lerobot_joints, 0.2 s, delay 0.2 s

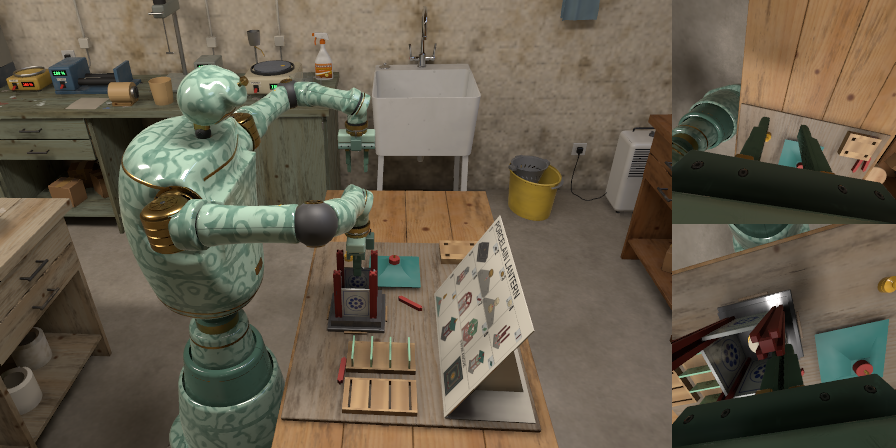R joints 102 6 -112 94 118 -82 106, 417 20 946, 0 0 -100, -7 100 0, 3. L joints 109 81 -95 120 134 -117 -8, 374 388 1067, 0 0 -100, 100 7 0, 40. Torso joints 354. Base. Camera 581 -1159 1839, -15 83 -53, 99 15 -4
{"right_j1.pos": 102.2, "right_j2.pos": 5.8, "right_j3.pos": -111.7, "right_j4.pos": 94.2, "right_j5.pos": 118.3, "right_j6.pos": -81.6, "right_j7.pos": 105.9, "right_grip.pos": 3, "left_j1.pos": 108.6, "left_j2.pos": 81.2, "left_j3.pos": -95.4, "left_j4.pos": 120.3, "left_j5.pos": 134.1, "left_j6.pos": -116.9, "left_j7.pos": -7.8, "left_grip.pos": 37, "t1.pos": 354.4, "forward.pos": 0.0, "left.pos": 0.0, "turn_left.pos": 0.0}

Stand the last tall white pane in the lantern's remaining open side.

{"right_j1.pos": 102.3, "right_j2.pos": 5.9, "right_j3.pos": -111.6, "right_j4.pos": 94.2, "right_j5.pos": 118.4, "right_j6.pos": -81.7, "right_j7.pos": 105.9, "right_grip.pos": 20, "left_j1.pos": 108.6, "left_j2.pos": 81.2, "left_j3.pos": -95.4, "left_j4.pos": 120.3, "left_j5.pos": 134.1, "left_j6.pos": -117.0, "left_j7.pos": -7.8, "left_grip.pos": 37, "t1.pos": 354.3, "forward.pos": 0.0, "left.pos": 0.0, "turn_left.pos": 0.0}
